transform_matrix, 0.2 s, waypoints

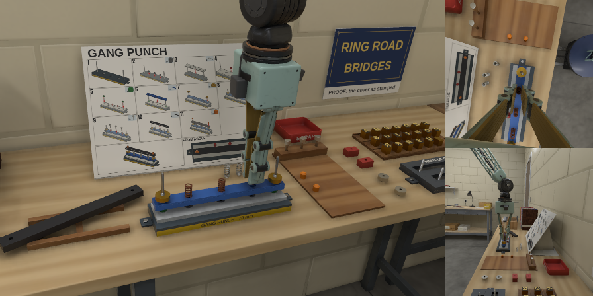R 796 303 86, 0 0 -100, -100 0 0, 13. Camera 142 645 533, 81 -33 -48, -35 -94 6
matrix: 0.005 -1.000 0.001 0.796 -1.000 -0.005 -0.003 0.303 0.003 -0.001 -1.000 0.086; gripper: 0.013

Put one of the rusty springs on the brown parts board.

matrix: 0.005 -1.000 0.000 0.815 -1.000 -0.005 -0.004 0.300 0.004 0.000 -1.000 0.107; gripper: 0.000
